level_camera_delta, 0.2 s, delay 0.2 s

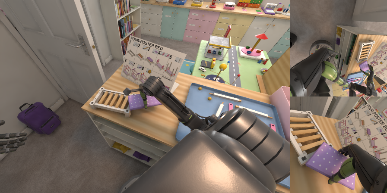R -7 527 433, 1 100 0, -22 1 98, 96, tips 15 -12 123, 21 102 125, 4 101 125, -13 101 122, -27 97 106. L -444 378 172, 90 18 40, 21 -98 -5, 96, tips 15 12 123, 21 -106 124, 4 -106 125, -13 -107 122, -28 -104 102. Base. Head -37 49. Camera 620, 0 76 65, 100 0 0

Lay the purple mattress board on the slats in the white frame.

R412499515502534500488t500512503i500496501m500498500r500499500l499502499 L500500500 B500500500
